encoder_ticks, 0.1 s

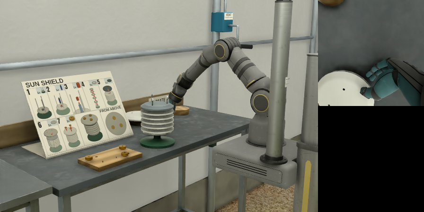R joints -1 40 -11 88 47 37 105, 632 7 883, 77 52 -38, -31 -21 -93, 26, tips 13 20 104, 20 59 105, 6 59 106. Torso joints 515. Base. Camera -687 1350 1355, 68 -70 -22, -72 -70 0
2041,2503,1927,3054,2586,2466,3242,26,13,20,104,20,59,105,6,59,106,515,0,0,2048

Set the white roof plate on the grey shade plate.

2029,2522,1922,3023,2579,2472,3265,25,13,21,105,20,58,106,6,59,105,515,0,0,2048
